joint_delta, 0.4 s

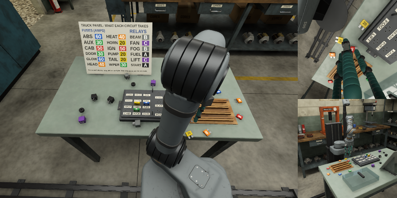R joints -50 79 0 125 -27 76 144, 321 2 90, -19 0 -98, 19 98 -3, 46. Torso joints 621. Base. Head 2 54. Camera 13 171 646, 59 2 -81, 3 -100 0

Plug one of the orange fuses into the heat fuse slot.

R604685455620610292387500 B500500500 E499500
